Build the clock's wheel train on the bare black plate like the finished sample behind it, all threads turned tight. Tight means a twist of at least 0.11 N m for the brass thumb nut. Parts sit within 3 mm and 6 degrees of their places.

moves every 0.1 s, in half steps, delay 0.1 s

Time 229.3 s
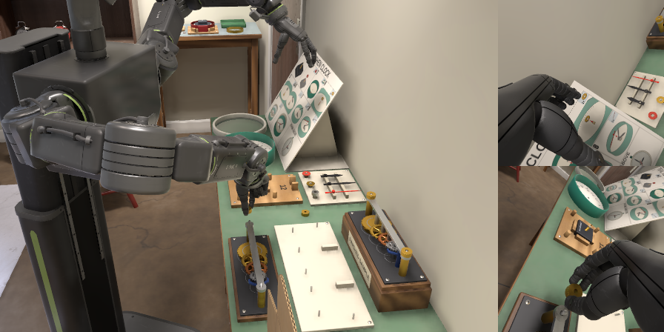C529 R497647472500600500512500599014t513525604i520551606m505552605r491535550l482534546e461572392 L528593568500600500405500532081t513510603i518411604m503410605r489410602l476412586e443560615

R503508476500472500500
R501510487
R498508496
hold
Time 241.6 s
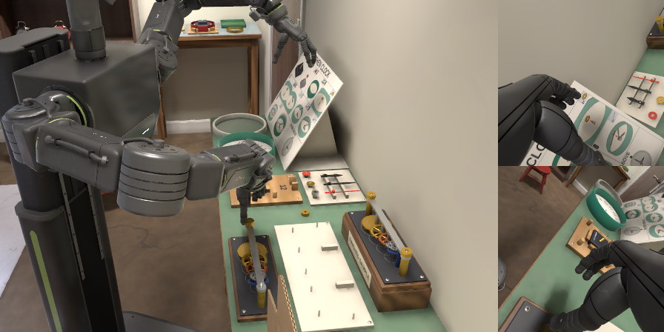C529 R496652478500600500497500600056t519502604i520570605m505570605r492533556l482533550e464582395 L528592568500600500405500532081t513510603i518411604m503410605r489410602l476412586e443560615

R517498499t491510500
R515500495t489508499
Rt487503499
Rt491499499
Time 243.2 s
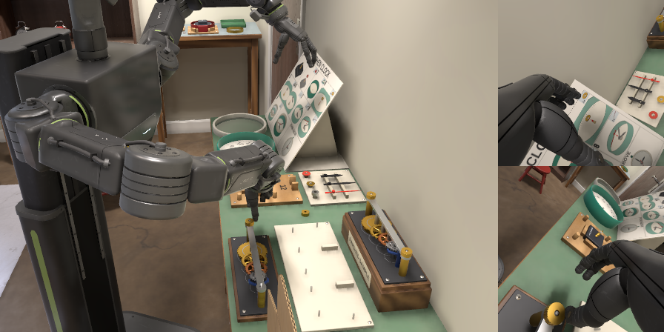C529 R500652477500600500496500600045t509513604i520570605m505570605r492533556l482533550e464584394 L529593569500600500405500532081t513510603i518411604m503410605r489410602l476412586e443560615

Rt511484499
R493500496t512486499
Rt513489499
Rt513492499
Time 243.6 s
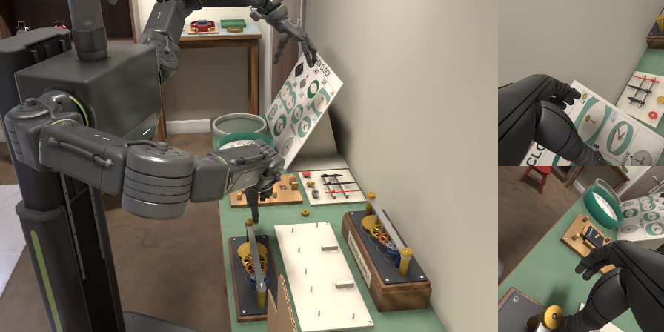C529 R501652477500600500496500600056t509502604i520570605m505570605r492533556l482533550e465584395 L528593569500600500405500532081t513510603i518411604m503410605r489410602l476412586e443560615

R497496497t506502500i500497500m500497500
R504488501t503512501
R504482496t502507501m500497499r500500499
R498484479t502512501i500495500m500495499r500500498l500500498
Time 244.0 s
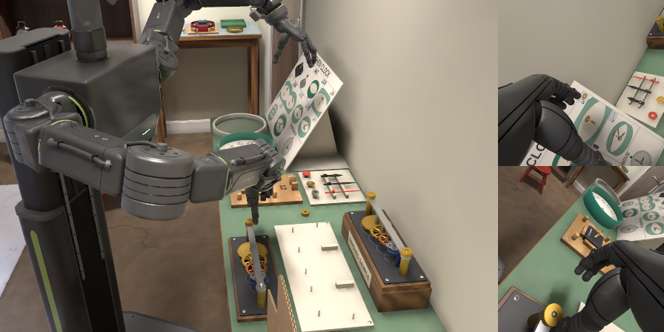C529 R501651477500600500496500600053t511502604i520568605m505568605r492533556l482533550e465584395 L528592568500600500405500532081t513510603i518411604m503410605r489410602l476412586e443560615

R489492459t501509500i500495499m500495499r500500497
R481498447t501509499i500494499m500494499l501500498e466496460
R480506451t500500499i500499501m500500501r500500502l500500502
R486514468t500503500i500498501m500498501
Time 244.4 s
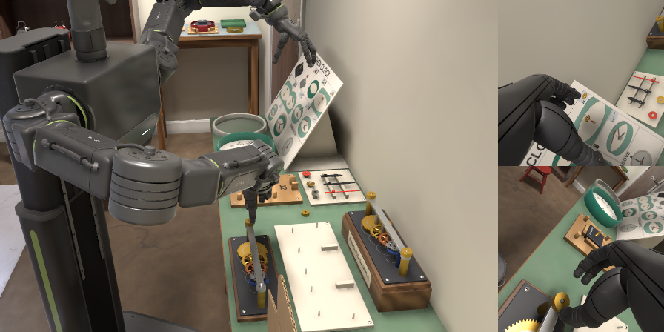C529 R499650471500600500497500600036t513513604i520562605m505562604r492533553l482533548e462583392 L528593568500600500405500532081t513510603i518411604m503410605r489410602l476412586e443560615

R491518486t500504501
hold
Rt500502500i500498500m500499500
Rt500502500i500500499
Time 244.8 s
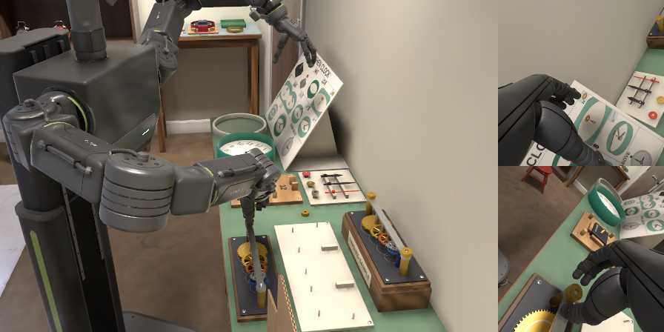C529 R498652468500600500497500600032t513516605i520561606m505560605r492533556l482533550e460584389 L528593569500600500405500532081t513510603i518411604m503410605r489410602l476412586e443560615

Rt499503500
R499500499i500501500
Rt500504499i500499500m500498500
Rt500507499i500496500m500495500
R499502499500502500500t500506500i500496500
R499502499500504500500i500496500m500495500
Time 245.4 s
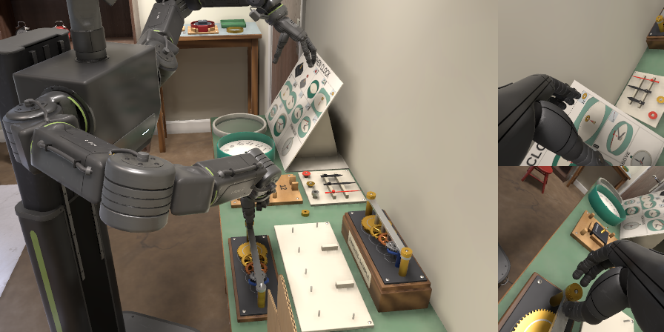C529 R498652468500600500496500600026t513520604i520559605m505558605r492533556l482533550e460584389 L528593568500600500405500532081t513510603i518411604m503410605r489410602l476412586e443560615

Rt500504500i500496500m500495500
R497502497500504500500t500505500i500496500m500495500
R497502497501506499500t500505500i500496501m500495500
R497502497501516499500t500506500i500496501m500500499
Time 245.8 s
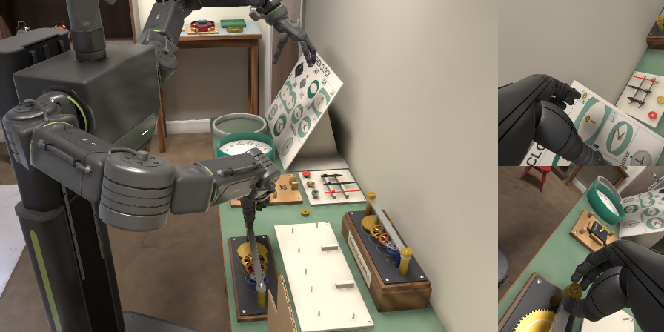C529 R498652468500600500498500600018t512523605i520554605m505553606r492533556l482533550e460584389 L528593568500600500405500532081t513510603i518411604m503410605r489410602l476412586e443560615

R497502497501526499500t500507499i500495500m500500499
R497502497501534501500t501509497i499496498m500495498r500500499
R496502496501538501500t502516495i499493497m500490497r500500498l500500498e493468496
R498502496500540500500t504522491i498489495m500487494r500500497l501500498
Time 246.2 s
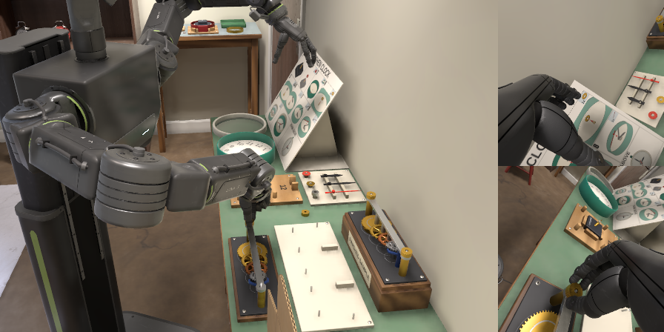C529 R498652468500600500510500599014t511526605i520552606m505553605r492533556l482533550e458581388 L528593568500600500405500532081t513510603i518411604m503410605r489410602l476412586e443560615

R497502497500542500500
R497502497500542500500t505520492m499487494r500500498l501500498
R497502497500540500500t506520492r500500498e499474504
R497502497500540500500t507520492r500500498l500500498
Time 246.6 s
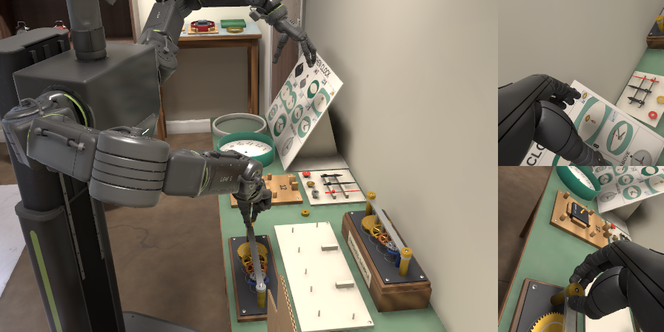C529 R498652468500600500533500594011t509528604i521551605m506552605r492533553l482533548e458574389 L528593569500600500405500532081t513510603i518411604m503410605r489410602l476412586e443560615

R497502497501540499500
R497500497501540499500t508520493m499486494r500500498l500500498
R497500497501540499500
R497500497500542500500
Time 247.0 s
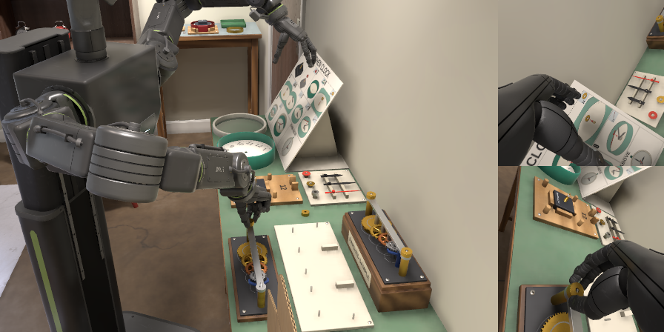C529 R498652468500600500553500585011t509528604i521550605m505552605r492533551l482533546e457574388 L528593569500600500405500532081t513510603i518411604m503410605r489410602l476412586e443560615

R497500497500542500500t509520493r500501498l500501498
R497500497500542500500
R497500497501542499500
R499500499501542499500
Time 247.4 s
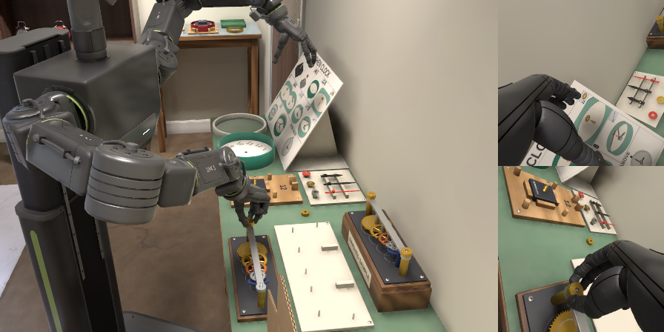C529 R498652468500600500572500570011t511528604i521551605m505552605r492534548l482534544e456580386 L528593568500600500405500532081t513510603i518411604m503410605r489410602l476412586e443560615

R497500497501542499500t508520492r500501499l500501499
R497500497500542500500e512520511
R497500497500540500500
R499500499500540500500
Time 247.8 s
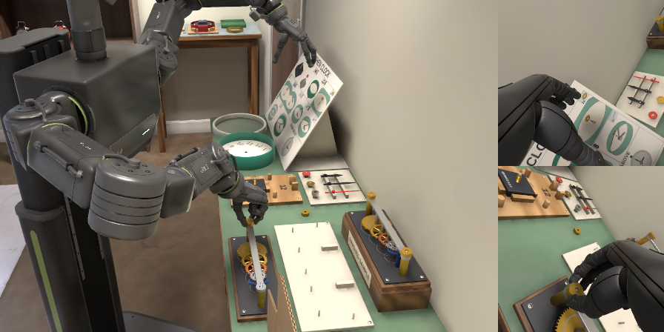C529 R498652468500600500586500551011t511528604i521551605m505552606r492535547l482535543e457585386 L528593568500600500405500532081t513510603i518411604m503410605r489410602l476412586e443560615

R497500497500540500500r499501500
R497500497500542500500e522504523
R497500497500540500500
R497500497500534500500
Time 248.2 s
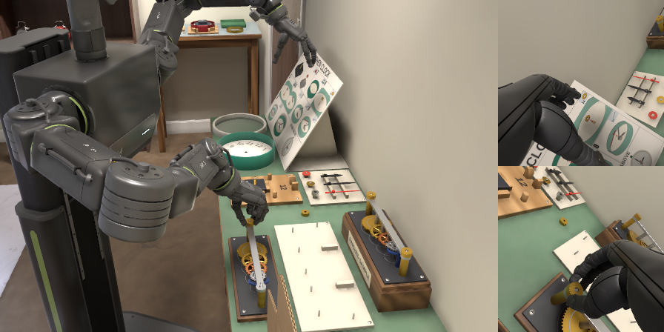C529 R498652468500600500595500530011t511528604i521551605m505552606r491535547l482535542e460588389 L528593568500600500405500532081t513510603i518411604m503410605r489410602l476412586e443560615

R497500497500524500500e516496518
R497500497500518500500t509521491
R497500497500516500500e513486515
R497500497500514500500
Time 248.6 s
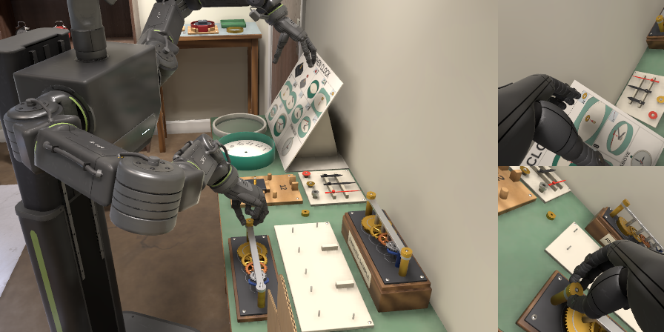C529 R498652468500600500599500515011t511528604i521551605m505552606r491536547l482535542e462587392 L528593569500600500405500532081t513510603i518411604m503410605r489410602l476412586e443560615

R496500499500514500500t510521492i497489496m499486493e512488514
R497500500500514500500
R496498502500514500500e513486518
R496498502500514500500
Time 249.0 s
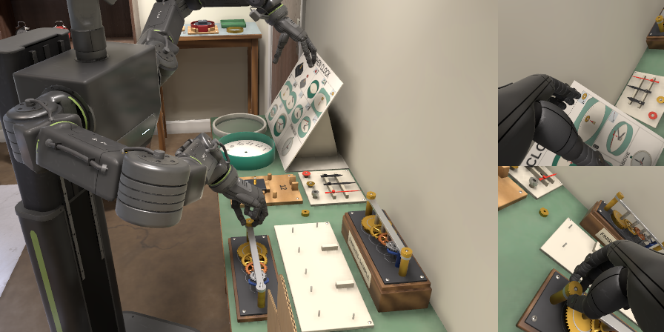C529 R498652468500600501600500506011t511528604i521552605m505550605r491536547l482535542e464585394 L528593568500600500405500532081t513510603i518411604m503410605r489410602l476412586e443560615

R496498502500514500500e512486517
R496498502500514500500
R496498502500514500500t511520492i497487496e512488517
R497498503500520500500e518478528
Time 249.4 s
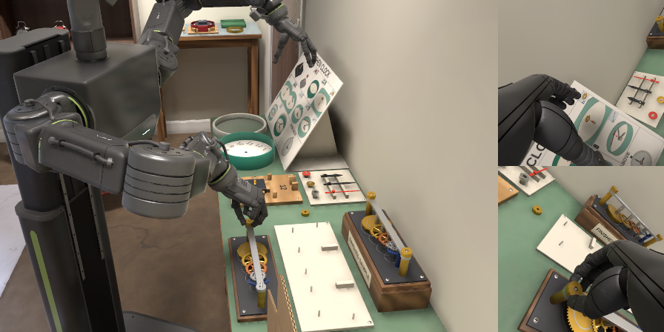C529 R498652468500600500600500498011t511528604i521552605m505551605r491536547l482535542e466584396 L528593568500600500405500532081t513510603i518411604m503410605r489410602l476412586e443560615

R496498502500528500500e523470537
R496500502500524500500
R497500500500516500500
hold
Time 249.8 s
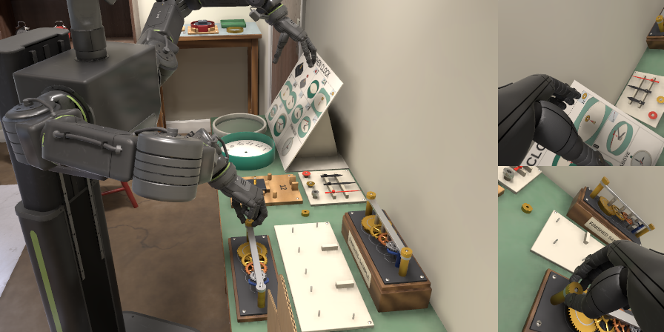C529 R498652468500600500599500486012t516527604i520551605m505552605r491536547l482535542e469580401 L528593569500600500405500532081t513510603i518411604m503410605r489410602l476412586e443560615

hold
Rt496516494m499486493
hold
R494498497t497508497i499495498m500492497
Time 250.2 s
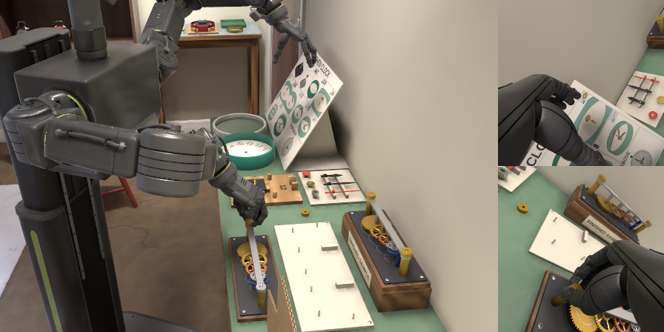C529 R498652469501600500599499483007t521531603i520549605m504551605r491536547l482535542e469580402 L528593569500600500405500532081t513510603i518411604m503410605r489410602l476412586e443560615

Rt501501500i501500500m501499500e502486504
R494496495t502500500i500501500m501501500
Rt501499500i500501500m501501500e503474511
R497496497499492501500t500498499i499501499m500502499
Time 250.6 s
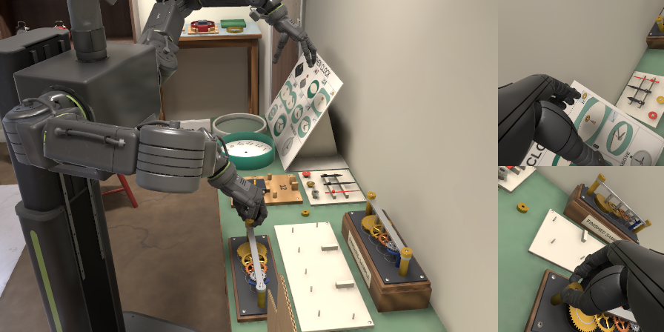C529 R498652468501600500598500483011t522529604i521552606m505553606r491536547l482535542e469578402 L528593568500600500405500532081t513510603i518411604m503410605r489410602l476412586e443560615

R500494497500478500500t500497499i499501499m500502499
R501492499500464500500t497491500i500508499m500507499r500499502l500499501
R501492499500456500500t494491501i499509500r500498505l500498504
R499496499500454500500t493493501i500506500r500500504l500499503
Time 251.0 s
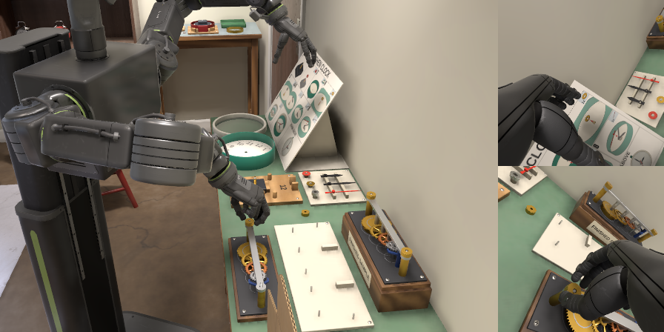C529 R498651468500600500600500496022t521523603i520558605m505558605r491535548l481535543e468575401 L528593568500600500405500532081t513510603i518411604m503410605r489410602l476412586e443560615

R499498499500454500500t494497501r500500503l501499505
R497498500500454500500i500499500
R499498499500452500500t498499500r500500502l501499503
R499498499501452499500
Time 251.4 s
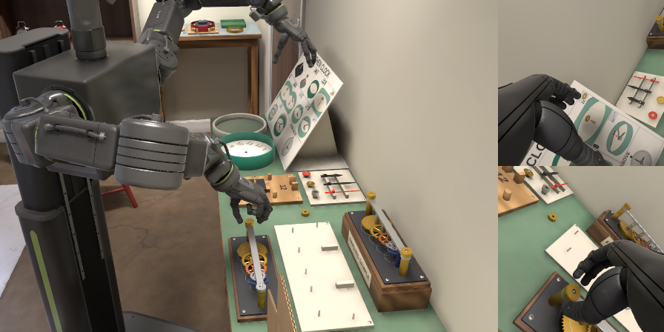C529 R498651468500600500597500523030t514519605i520561605m505561605r491534552l482533548e464573396 L528593568500600500405500532081t513510603i518411604m503410605r489410602l476412586e443560615

R497500497501452499500t499500500r500500502l500500501
R497498500501454499500t499500500l500500501
R497498500500454500500
R497498500500454500500r500500501e492464503
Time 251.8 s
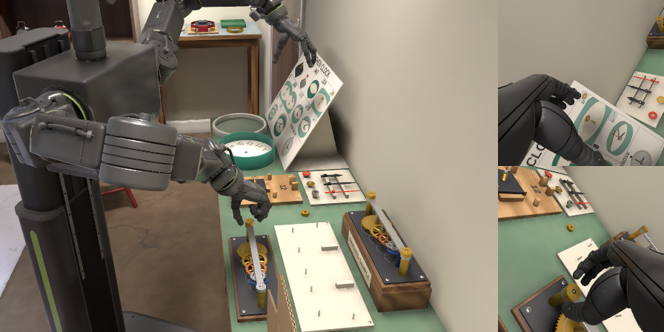C529 R498651468500600500587500549030t513518604i520560605m505561605r491534554l482533550e461571392 L528593568500600500405500532081t513510603i518411604m503410605r489410602l476412586e443560615

R499500499500452500500
R497500497500452500500r500499501
R499500499500452500500
R497498500500454500500
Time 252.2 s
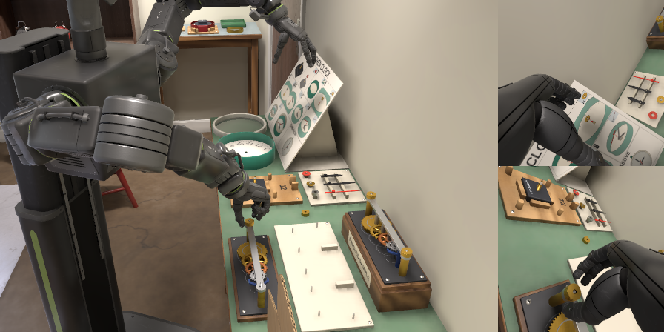C529 R498651468500600500571500571030t513518604i520560605m505561605r491534555l482533550e460565394 L528593568500600500405500532081t513510603i518411604m503410605r489410602l476412586e443560615

R497498500500454500500
R500496500500458500500
R499498499501462499500
R500496500503466500500e510464551
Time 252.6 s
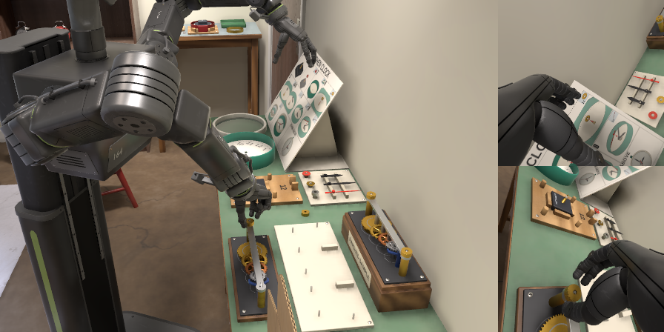C529 R498651468501600500550500587030t513518604i520560605m505561605r491533556l482533550e462554402 L528593568500600500405500532081t513510603i518411604m503410605r489410602l476412586e443560615

R497500497500472500500e506490520
R494506495
R495510493
R497508497499498501500
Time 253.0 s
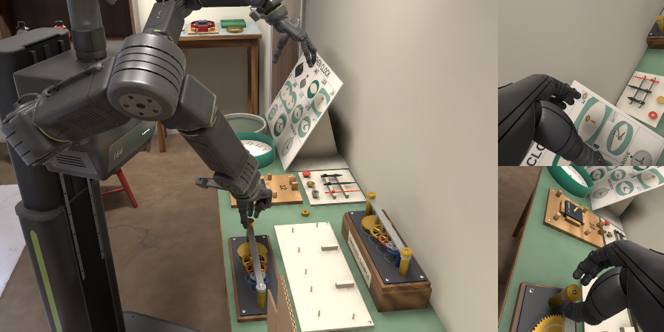C529 R498651468500600500536499593030t513518604i520560605m505561605r491533556l482533550e463550408 L528593568500600500405500532081t513510603i518411604m503410605r489410602l476412586e443560615

hold
hold
hold
hold
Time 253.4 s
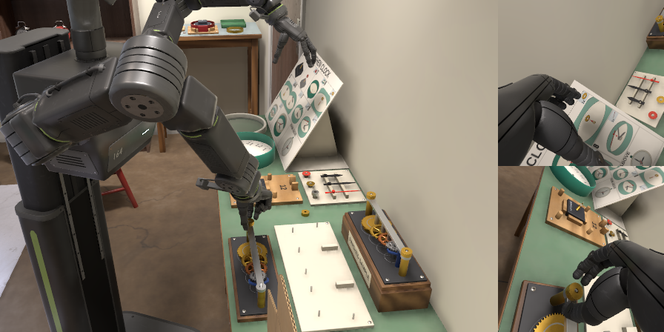C529 R498652468500600500536500593031t512518604i520560605m505561605r491533556l482533550e464551408 L528593569500600500405500532081t513510603i518411604m503410605r489410602l476412586e443560615

hold
R499500499501502499500t500505500i500496500m500496500
hold
R497500500501504499500i500496500m500496500
R497500500500504500500t500505500i500496500m500496500
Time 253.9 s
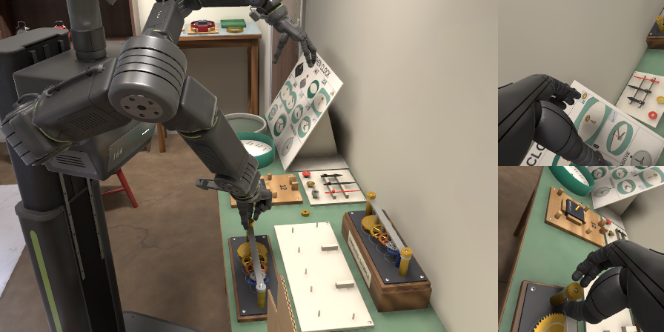C529 R498652468500600500537500593024t512520604i520557605m505557605r491533556l482533550e463551408 L528593568500600500405500532081t513510603i518411604m503410605r489410602l476412586e443560615

R499500499500506500500i500496500m500496500
R497500497500516500500t501505500i500496500m500496500
R497500497500526500500t501505500i500496501m500496501
R497500497501534499500t501505500i500501500m500496500
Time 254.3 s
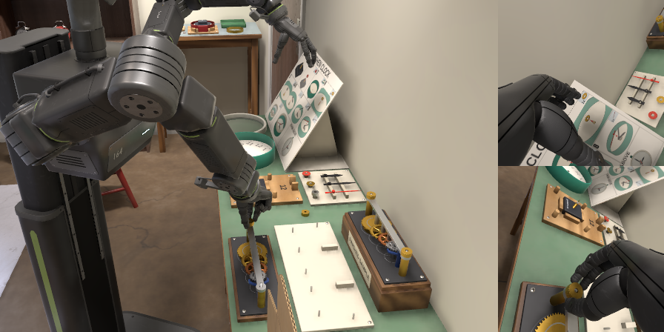C529 R498652468500600500542500591016t512524605i520553605m505553605r491533556l482533550e463551408 L528593569500600500405500532081t513510603i518411604m503410605r489410602l476412586e443560615

R497502497501538499500m500501500
R496502496501538499500t501509497i499494498m500496498r500500499l500500499
R497502497500540500500t503517494i499488497m500491496r500500497l501500498e501502499
R496500499500540500500t504522490i498485495m500487494
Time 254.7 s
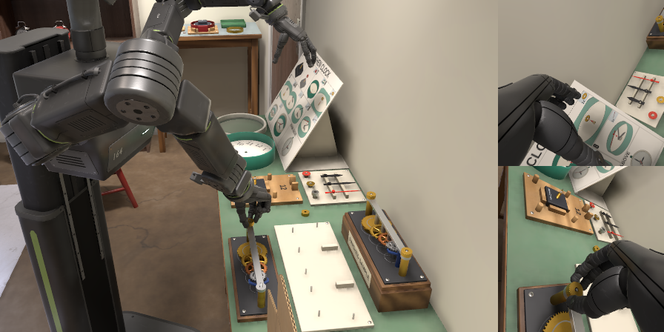C529 R498652468500600500560500580013t511528604i520553605m505553606r491533555l482533550e462551406 L528593568500600500405500532081t513510603i518411604m503410605r489410602l476412586e443560615

R497500500500540500500t505521491r500500497l501500498
R497500500500538500500l501500498
R497498497500538500500t507521492i497488496r500500498
R497498497500538500500r500500498l500500498
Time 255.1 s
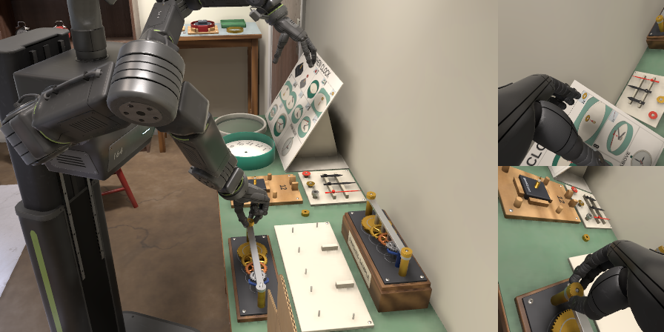C529 R498652468500600500577500564011t509528604i521551605m506553605r492533552l483533547e463552406 L528593569500600500405500532081t513510603i518411604m503410605r489410602l476412586e443560615

R497498497500540500500
R496500499501540499500t509521491r500500498l500500498e508524491
R496500499500540500500e508534486
R496500499500538500500t512521491r500501498l500501499e509540484
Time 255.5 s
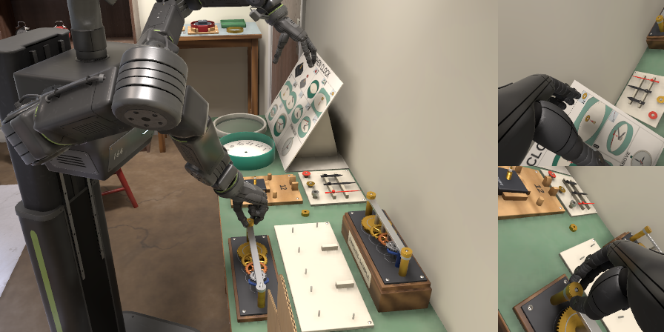C529 R498652468500600500589500545011t507528603i520551605m506552605r492533550l482533545e464554406 L528593569500600500405500532081t513510603i518411604m503410605r489410602l476412586e443560615

R496498499500538500500
R497498500500538500500
R497498500500538500500t514520492i497486495m498487494r500501499l500501499
R497498500500532500500
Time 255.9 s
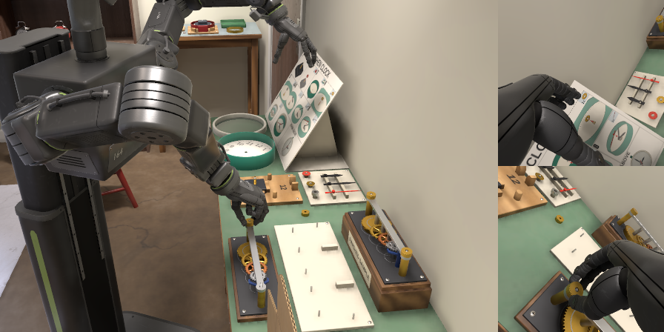C529 R498652468500600500597500524011t510528604i521551606m506552605r492534548l482534544e465559404 L528593568500600500405500532081t513510603i518411604m503410605r489410602l476412586e443560615

R497500497500524500500
R497500497500516500500
R497500497500500500500
hold
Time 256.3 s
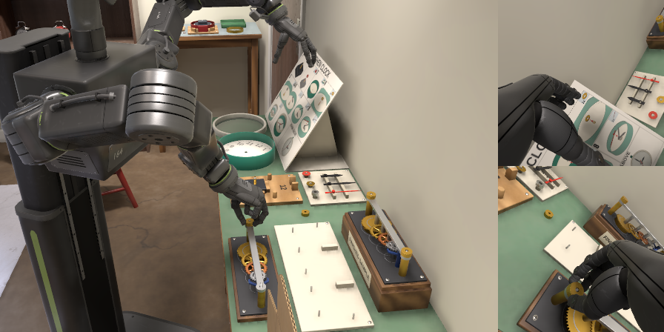C529 R498652468500600500599500512011t511528604i521550606m504552605r492535548l482534543e467561406 L528593569500600500405500532081t513510603i518411604m503410605r489410602l476412586e443560615

hold
R499498499
hold
Rt510520492i497488495m501490495r500501499l500501500
Rt505509497i498495498m501495498
Rt500499500i500501500m499500500r500499500l500499500
R497496500i500501500m499501500r500499501l500499500
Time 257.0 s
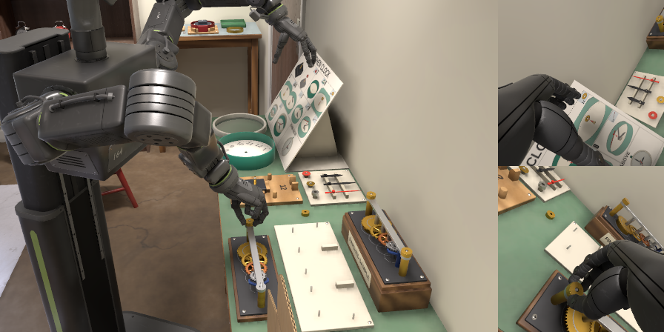C529 R498652468500600500599500514011t511528604i521551605m504552605r492536547l482535543e467561406 L528593568500600500405500532081t513510603i518411604m503410605r489410602l476412586e443560615

Rt501499500i500502500m499501500
R497484497t501499500i500502500m500502500
R499466499t501497500i500504500m500503500
R510464510500498500500t501491500i499510499m501508499r500500502l501499503
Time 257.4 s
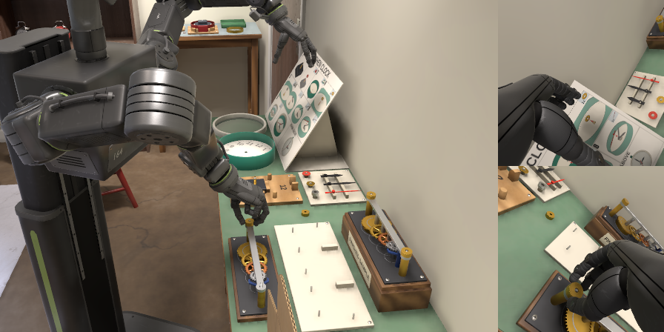C529 R498651468500600500599500514016t511525604i522553606m503554606r492534548l481534543e467560406 L528593568500600500405500532081t513510603i518411604m503410605r489410602l476412586e443560615

R525476526500494500500i499508500m502506500r500499505e504478525
R550490549500488500500t501495500l501499505e523508535
R572496567500484500500i499501500m501501500r500500502e534540531
R585498579501480499500r500500502l500500503e541570527
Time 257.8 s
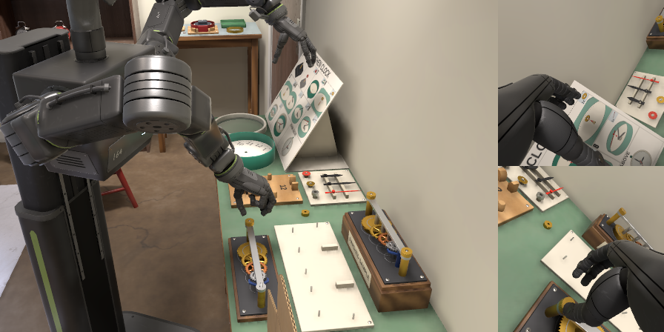C529 R502647472500600500599500517032t512517604i521562606m505561605r492534552l482533547e467557409 L528592568500600500405500532081t513510603i518411604m503410605r489410602l476412586e443560615

R591500584501480499500e542586528
R591498584501480499500r500500502e540576542
R590500586501480499500l500500501e538556565
R587506583501480499500r500500501e534540578
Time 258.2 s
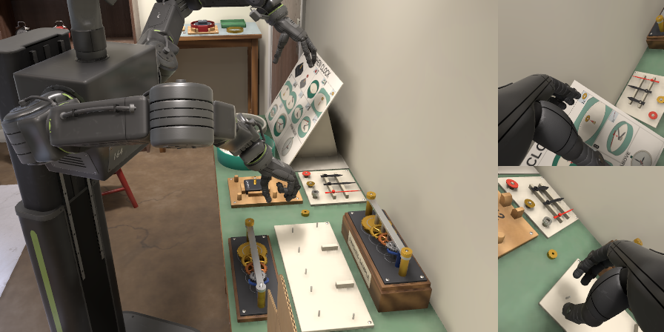C529 R517647485499600500596501528032t512517604i520562605m505561605r492534554l482533549e474568414 L528593568500600500405500532081t513510603i518411604m503410605r489410602l476412586e443560615

R582518579500482497500e530548577
R562538557500486497500e523570554
R537562534e515594528
R515572514e506602508
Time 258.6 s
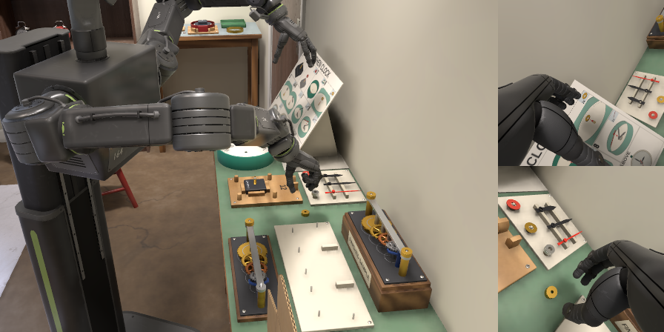C529 R531650499499600499592501538032t512517604i520562605m505561605r492534555l482533550e479576426 L528593569500600500405500532081t513510603i518411604m503410605r489410602l476412586e443560615

R503572503e501598501
R499552499501500499500e497572497
R497530500
hold
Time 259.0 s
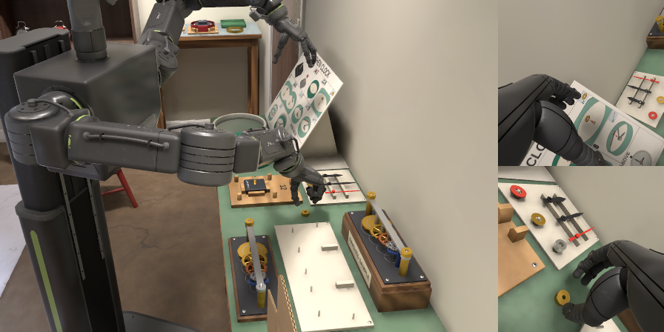C529 R533661500499600500592501539032t512517604i520562605m505561605r492534555l482533550e480592427 L528593568500600500405500532081t513510603i518411604m503410605r489410602l476412586e443560615

hold
hold
R498508496
R498518496t501502500i500497500m500498500e497524500
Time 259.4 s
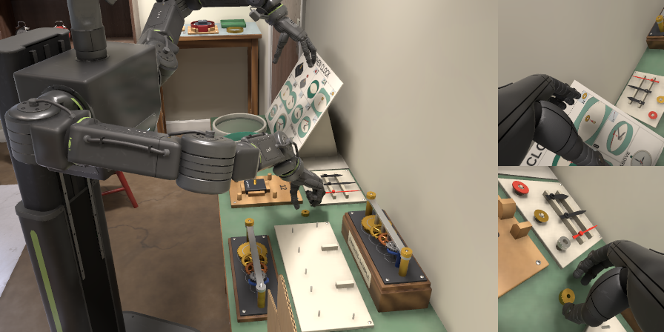C529 R533663501500600500592500540032t512517604i520562605m505561605r492534555l482533550e479594427 L528593569500600500405500532081t513510603i518411604m503410605r489410602l476412586e443560615

R500526494t501504500i500495500m500495500
R498526496i500495500
R498518496t500503500i500495500m500495500
Rt500503500i500495500m500495500
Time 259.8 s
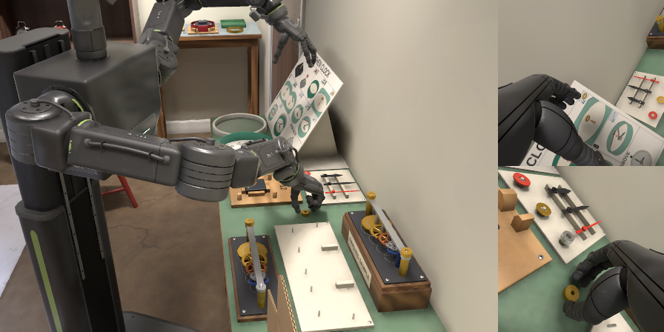C529 R533666500500600500592500540025t513520604i520558605m505557605r492534555l482533550e479597427 L528593568500600500405500532081t513510603i518411604m503410605r489410602l476412586e443560615

Rt500503500i500495500m501495500
Rt500503500i500495500m501495500
Rt500503500i500495500m500495500
Rt500501500i500499500m500499500
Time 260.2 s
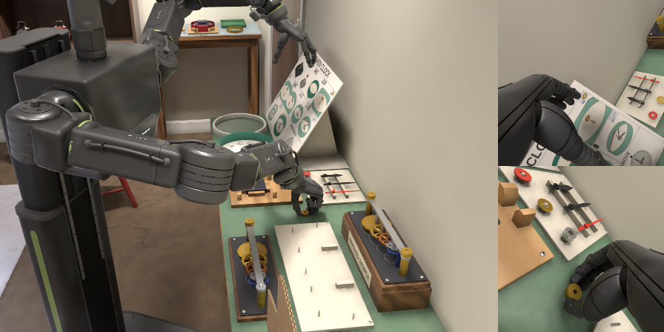C529 R533668500500600500592500540017t513523604i520552605m506552605r492534555l482533550e479598427 L528593568500600500405500532081t513510603i518411604m503410605r489410602l476412586e443560615

Rt500505499i499499499m500499499r500500499l500500499
Rr500500498l501500498
R497488500t500507499i500497499m500497499r500500497
R497468500i500496499l501500498
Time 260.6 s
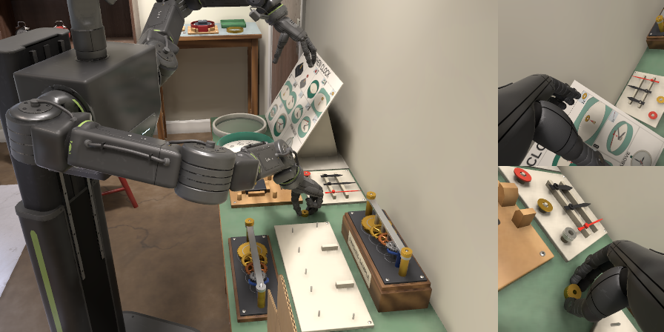C529 R533668500500600500592500540015t513524604i520552605m506551605r492534554l482533549e479598427 L528593568500600500405500532081t513510603i518411604m503410605r489410602l476412586e443560615

R497446497t500505499r500500498l500500498
R495430493r500501498
R489418476500496500500e496446466
R480410451500490500500e488438440
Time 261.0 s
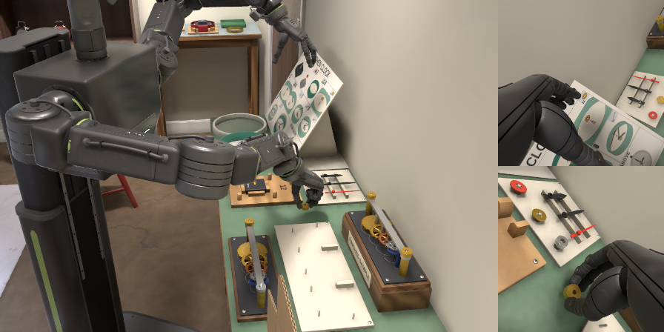C529 R533661500500600500592500539015t513524605i520551605m506550605r492534551l482533547e479594425 L528593568500600500405500532081t513510603i518411604m503410605r489410602l476412586e443560615

R469420419500484500500t501506499l500501499e473440412
R461446393500480500500e456456388
R454472376500478500500e445472383
R451490367500478500500e433480384
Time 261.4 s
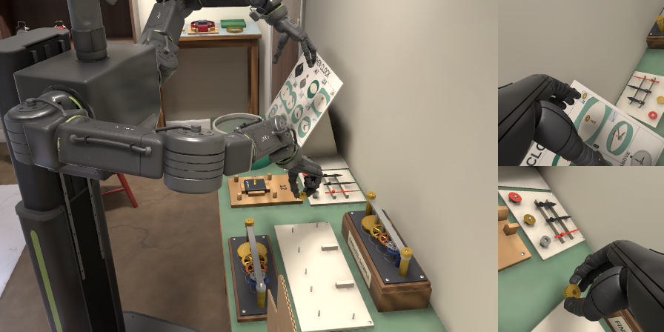C529 R529648489500600500589499546014t513524605i520551605m506550605r492534550l482534546e475585412 L528593568500600500405500532081t513510603i518411604m503410605r489410602l476412586e443560615

R450496366499478501500
R448500365499476501500
R448498365499476501500
R448500365500476500500e403490407
